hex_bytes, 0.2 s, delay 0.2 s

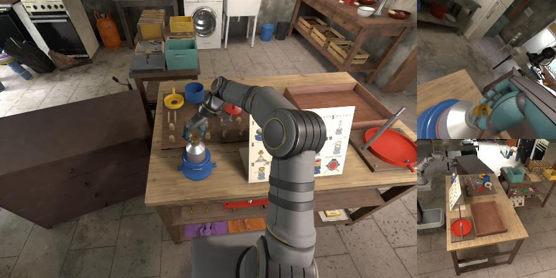R -51 539 474, 0 100 1, -95 0 -32, 19, tips 14 23 104, 18 54 105, 4 57 104. Base. Head -6 49. Camera 741, 0 75 66, 100 0 0

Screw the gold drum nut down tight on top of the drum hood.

7FE813802801805C9FF157F6810801800800800800800800800800800800800
